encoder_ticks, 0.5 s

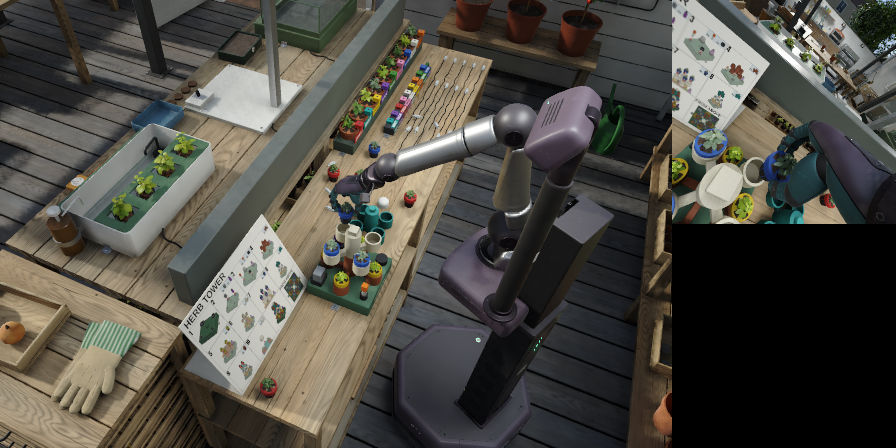R joints -37 12 -5 116 -14 16 20, 453 251 258, 0 0 -100, 91 42 0, 40, tips 15 17 124, 23 72 126, 6 73 125, -10 42 56, -22 42 51. Torso joints 703. Base. Camera -344 1018 1461, 48 -44 -75, -65 -76 3
1624,2187,1990,3366,1889,2225,2278,40,15,17,124,23,72,126,6,73,125,-10,42,56,-22,42,51,703,0,0,2048

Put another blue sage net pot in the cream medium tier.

1581,2201,1968,3376,1855,2207,2328,25,16,30,123,23,66,125,6,66,123,-11,42,56,-21,42,50,703,0,0,2048
